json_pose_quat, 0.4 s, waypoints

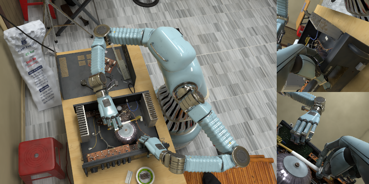R 499 161 133, -5 34 -94, -12 93 35, 7, tips 16 76 126, 26 99 127, 6 100 127, -10 65 58, -22 62 51. L 374 318 105, 37 19 -91, -7 98 18, 33, tips 17 -66 127, 25 -115 127, 6 -116 127, -11 -115 122, -27 -113 106. Camera 630 567 1288, -23 -43 -87, -96 27 11
{"right": {"position": [0.499, 0.161, 0.133], "rotation": [0.014, 0.063, -0.982, -0.176], "gripper": 0.007, "thumb": [0.016, 0.076, 0.126], "index": [0.026, 0.099, 0.127], "middle": [0.006, 0.100, 0.127], "ring": [-0.010, 0.065, 0.058], "little": [-0.022, 0.062, 0.051]}, "left": {"position": [0.374, 0.318, 0.105], "rotation": [0.189, -0.019, 0.977, 0.096], "gripper": 0.033, "thumb": [0.017, -0.066, 0.127], "index": [0.025, -0.115, 0.127], "middle": [0.006, -0.116, 0.127], "ring": [-0.011, -0.115, 0.122], "little": [-0.027, -0.113, 0.106]}}

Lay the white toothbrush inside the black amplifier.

{"right": {"position": [0.499, 0.163, 0.126], "rotation": [0.011, 0.063, -0.983, -0.172], "gripper": 0.000, "thumb": [0.016, 0.080, 0.125], "index": [0.025, 0.097, 0.126], "middle": [0.007, 0.097, 0.126], "ring": [-0.010, 0.065, 0.057], "little": [-0.021, 0.062, 0.051]}, "left": {"rotation": [0.189, -0.021, 0.977, 0.100], "gripper": 0.018, "thumb": [0.017, -0.071, 0.126], "index": [0.024, -0.109, 0.127], "middle": [0.006, -0.112, 0.127], "ring": [-0.011, -0.113, 0.122]}}
